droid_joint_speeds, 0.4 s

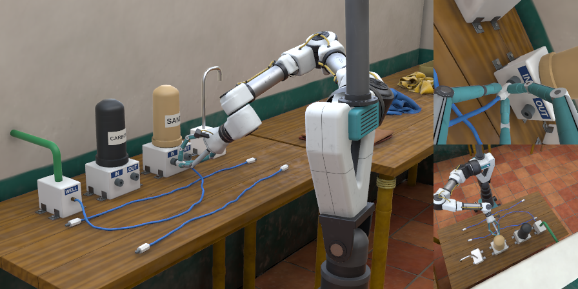R joints 115 50 -123 124 -147 63 -23, 642 -199 58, 80 -3 -60, 27 -87 40, 13, tips 0 -14 198, 8 4 198, -13 6 198. Torso joints 291. Camera -509 1387 758, 51 -80 -31, -84 -54 0

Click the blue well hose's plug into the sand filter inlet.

[-0.01, 0.00, 0.00, -0.03, 0.00, -0.02, -0.01, 1.00, 0.000, 0.000, 0.002, 0.000, -0.001, 0.002, 0.000, 0.000, 0.000, 0.000]
